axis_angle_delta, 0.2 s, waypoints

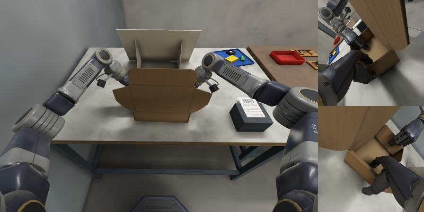R 563 -121 802, 1 -9 -100, -14 99 -9, 80, tips 15 0 124, 24 94 125, 6 96 125, -10 41 66, -22 40 59. L 569 101 832, -1 -8 -100, 14 99 -8, 19, tips 15 -31 124, 23 -65 125, 6 -64 125, -10 -41 62, -21 -40 57. Base. Head 0 50. Camera 110 0 1326, 64 0 -77, 0 -100 0

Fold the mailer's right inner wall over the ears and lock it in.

right position: 0.0 -0.2 -0.5; rotation: -0.96 0.26 -0.08 1.1; gripper: 7.9; thumb: 0.0 0.0 0.0; index: 0.0 0.0 0.0; middle: 0.0 -0.3 0.1; ring: 0.0 0.0 0.0; little: 0.0 0.0 0.0
left position: 0.2 0.2 0.0; rotation: -0.98 0.19 0.09 5.9; gripper: 0.3; thumb: 0.1 -1.1 -0.3; index: 0.0 0.6 -0.2; middle: 0.0 0.5 -0.2; ring: 0.0 0.0 -0.1; little: 0.0 0.0 -0.1
base: 0.0 0.0 0.0
